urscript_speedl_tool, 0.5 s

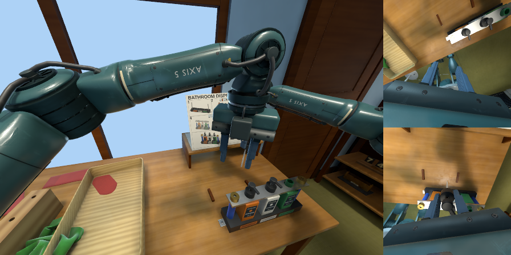R 217 285 420, 0 100 1, 84 -1 54, 32. L 101 199 229, 0 100 -1, 91 -1 -42, 44. Base. Camera 544, 0 46 89, 100 0 0

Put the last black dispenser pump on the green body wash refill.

speedl(in_tool([0.000, 0.000, 0.000, 0.00, 0.00, 0.00]), a=5) # right
rq_move(254) # right
speedl(in_tool([0.000, 0.000, 0.000, 0.00, 0.00, 0.00]), a=5) # left
rq_move(154) # left
set_base([-0.031, -0.057, -0.241])
